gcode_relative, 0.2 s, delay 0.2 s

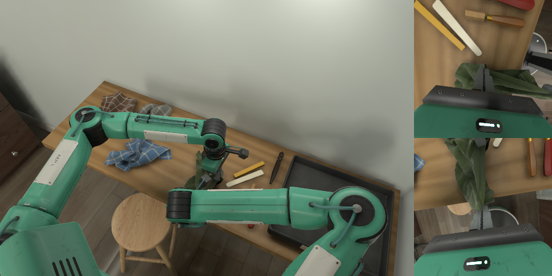R 418 3 85, 31 9 -95, 1 -100 -9, 3. L 578 -13 66, -7 -13 -99, -100 3 7, 2. Base. Camera 133 -191 927, 53 26 -80, 44 -90 0

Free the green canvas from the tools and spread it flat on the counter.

T1 G91 G1 X2.3 Y4.8 Z9.3 A0.0 B0.0 C0.0 S0.0
T2 G91 G1 X16.5 Y9.1 Z14.9 A0.7 B1.4 C0.3 S0.0
